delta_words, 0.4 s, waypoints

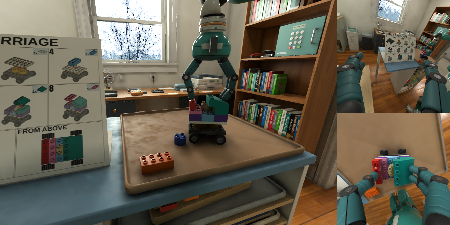R 104 73 403, 1 100 1, 99 -1 -11, 67, tips 0 -43 145, 12 41 147, -12 42 147. L -543 -117 -197, 14 19 97, 97 -22 -10, 126, tips 0 75 145, 12 -74 147, -12 -74 147. Base. Head -45 17. Camera 1081, 0 29 96, 100 0 0

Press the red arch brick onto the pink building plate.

R down 16 tipnear 1 tipright 2 close 1t500500500i500501500m500500500 L right 0
